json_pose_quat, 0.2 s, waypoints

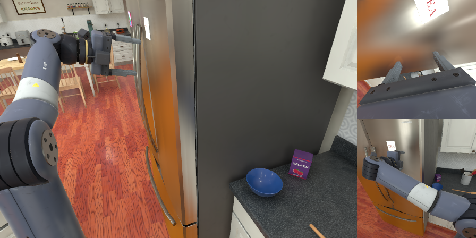R 517 98 537, 72 -64 -27, 11 -28 95, 86. Camera -21 -292 696, 78 37 -50, 40 -91 -6
{"arm": {"position": [0.517, 0.098, 0.537], "rotation": [0.532, 0.747, 0.277, 0.286], "gripper": 0.086}}

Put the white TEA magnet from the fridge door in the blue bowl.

{"arm": {"position": [0.549, 0.122, 0.562], "rotation": [0.579, 0.693, 0.302, 0.306]}}
